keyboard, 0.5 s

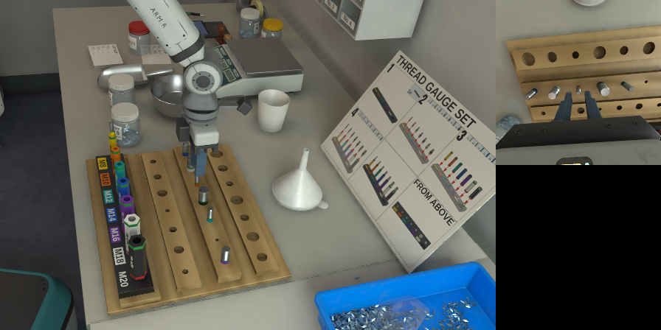R -33 696 837, 0 100 0, 31 0 -95, 24. Base. Camera 782, 7 63 77, 99 -10 0

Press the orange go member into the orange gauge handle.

> f28
